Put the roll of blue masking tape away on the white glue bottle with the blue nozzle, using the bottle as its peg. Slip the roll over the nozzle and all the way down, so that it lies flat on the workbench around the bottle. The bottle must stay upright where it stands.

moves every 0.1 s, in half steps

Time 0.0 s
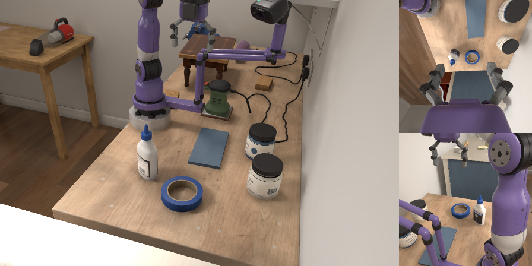C534 R499573456500600500596500473082

R500500500500500500460
R497508493
R494522481500498500500
R488538465500496500500
R484556450500496500500
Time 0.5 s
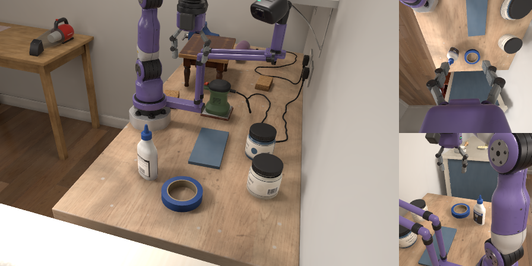C534 R497579450500600501597500474058

R482568439499494502500
R481576433499492502500
R479578432498492499500
R478580433498494499500
R480584435497494500500
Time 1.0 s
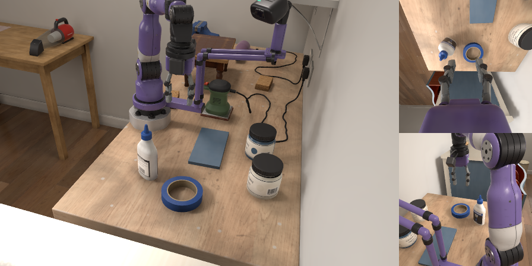C534 R492601432500600501598500480042

R480586435498492499500
R480588437498492499500
R483588441497494500500
R485592445499494502500
R486594451499492502500
